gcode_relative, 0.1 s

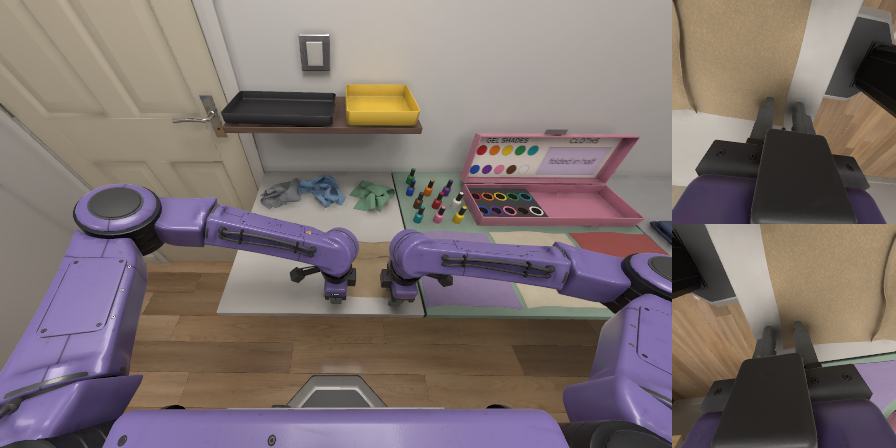R 365 -153 13, 0 0 -100, 100 -2 0, 29. L 371 -1 13, 0 0 -100, -100 3 0, 29. Base. Head 0 50. Camera 127 0 591, 64 0 -77, 0 -100 0

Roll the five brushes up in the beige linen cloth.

G4 P0
